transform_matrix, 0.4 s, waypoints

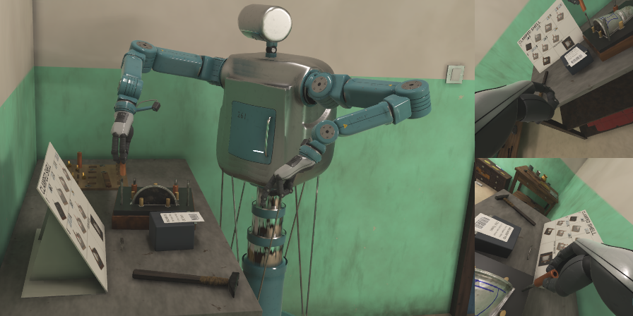R 597 -90 1047, -1 0 -100, 84 55 -1, 9, tips 15 33 124, 22 58 125, 5 57 125. L 379 359 988, 0 0 -100, -95 30 0, 0, tips 33 -78 95, 29 -110 121, 5 -40 64. Base. Camera 1661 1331 1535, -72 -65 -26, -68 73 6
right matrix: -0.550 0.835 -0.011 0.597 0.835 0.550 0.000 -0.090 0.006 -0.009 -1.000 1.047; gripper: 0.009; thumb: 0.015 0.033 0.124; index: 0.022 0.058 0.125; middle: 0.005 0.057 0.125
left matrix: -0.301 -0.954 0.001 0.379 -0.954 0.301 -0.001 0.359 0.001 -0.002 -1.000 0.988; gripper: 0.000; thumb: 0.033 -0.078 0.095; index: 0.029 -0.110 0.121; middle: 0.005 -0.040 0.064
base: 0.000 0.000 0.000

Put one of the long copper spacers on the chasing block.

right matrix: -0.550 0.835 -0.007 0.598 0.835 0.550 0.008 -0.090 0.010 -0.001 -1.000 1.038; gripper: 0.000; thumb: 0.015 0.046 0.120; index: 0.021 0.050 0.122; middle: 0.005 0.052 0.123
